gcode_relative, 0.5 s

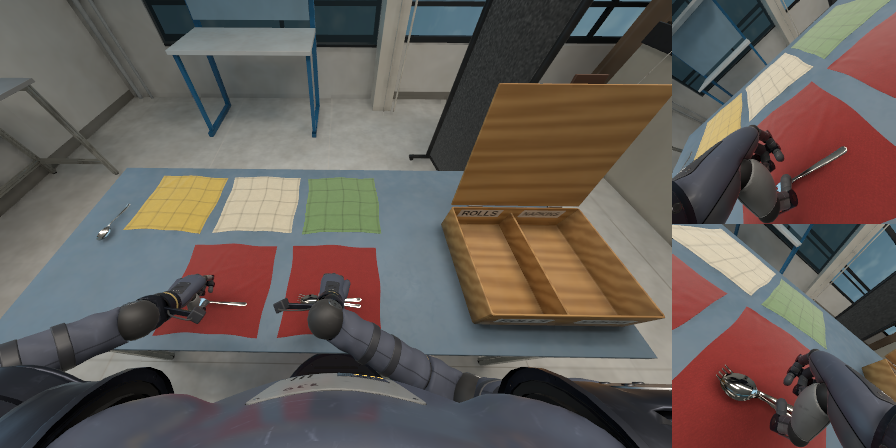R 334 21 58, 0 0 -100, 99 -13 0, 10, tips 18 29 107, 18 65 108, 7 44 74, -10 40 64, -22 40 58. L 331 372 55, 0 0 -100, -100 4 0, 10, tips 17 -29 106, 18 -65 108, 6 -44 74, -10 -41 65, -22 -40 58. Base. Head 0 54. Camera 123 1 715, 58 0 -81, 0 -100 0

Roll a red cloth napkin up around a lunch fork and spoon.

T1 G91 G1 X-38.2 Y-57.7 Z12.8 A0.1 B-0.2 C8.9 S10.6
T1 M100 (ring) 0.0 -0.1 1.3
T1 M100 (little) 0.6 -1.4 2.2
T2 G91 G1 X-27.2 Y-74.8 Z15.7 A0.0 B-0.1 C-2.4 S9.9
T2 M100 (middle) 0.0 -0.2 1.3
T2 M100 (ring) 0.0 1.0 0.1
T2 M100 (little) 0.5 1.0 2.0
